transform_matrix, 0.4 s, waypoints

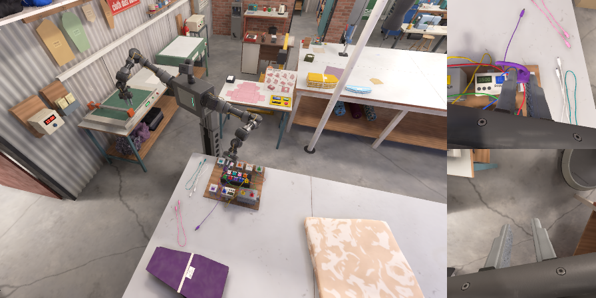R 438 -501 1271, 1 1 -100, -71 71 0, 27. L 401 659 1196, 67 3 -74, 15 -98 9, 14. Base. Camera 1061 1206 2391, -50 -43 -75, -64 77 -1
right matrix: -0.709 -0.705 0.007 0.438 -0.705 0.709 0.008 -0.501 -0.010 0.001 -1.000 1.271; gripper: 0.027
left matrix: 0.727 0.150 0.670 0.401 0.173 -0.984 0.032 0.659 0.664 0.093 -0.742 1.196; gripper: 0.014
base: 0.000 0.000 0.000

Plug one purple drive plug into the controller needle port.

right matrix: -0.709 -0.705 0.007 0.438 -0.705 0.709 0.007 -0.500 -0.010 0.000 -1.000 1.271
left matrix: 0.750 0.348 0.562 0.310 0.283 -0.937 0.202 0.685 0.597 0.008 -0.802 1.072; gripper: 0.000
